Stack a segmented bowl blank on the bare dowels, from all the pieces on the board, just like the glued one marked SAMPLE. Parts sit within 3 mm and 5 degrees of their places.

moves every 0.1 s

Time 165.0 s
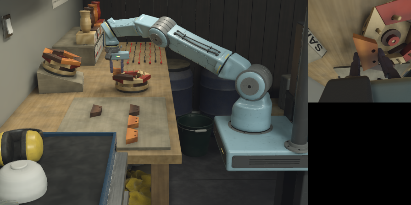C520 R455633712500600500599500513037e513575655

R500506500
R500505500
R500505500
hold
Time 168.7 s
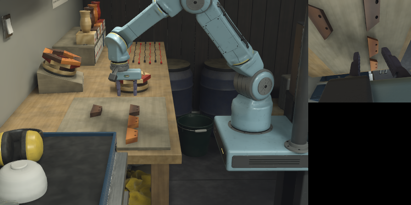C520 R472626606500600500600500504048e537532583

R509504448499501500500e514499475
R509506449500501500500e513500476
R509508450500501500500e512502475
R508510451500501500500
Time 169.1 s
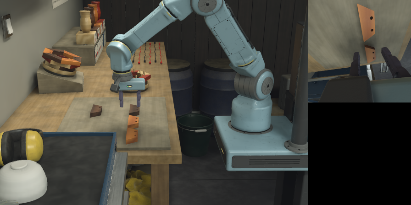C520 R476628584500600500600500502048e543532573

R508513453
R506517460
R505518472
R503516484
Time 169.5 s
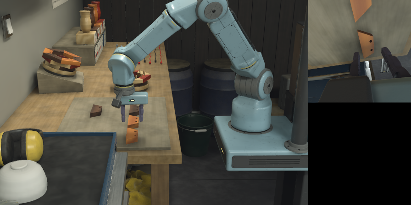C520 R479635568500600500600500502048e545536563

R502512492
R500507498
R500502500500501500500
hold
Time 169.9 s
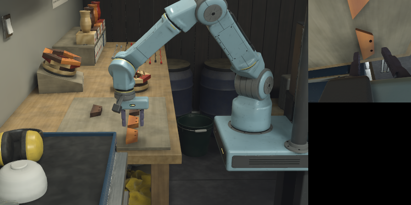C520 R479638567500600500600500501048e544538561

hold
R500504500
R500508500
R499512499
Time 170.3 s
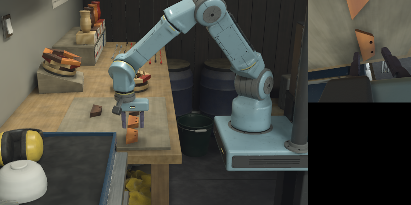C520 R479640567500600500600500501048e544538561

R499514499
R500514499
R501513500
R501511501
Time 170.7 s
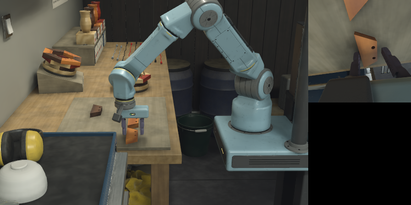C520 R479646567500600500600500501048e541541560

R501509501499500500460
R501505500499500500460
R501503500500500500460
R500501499500500500462
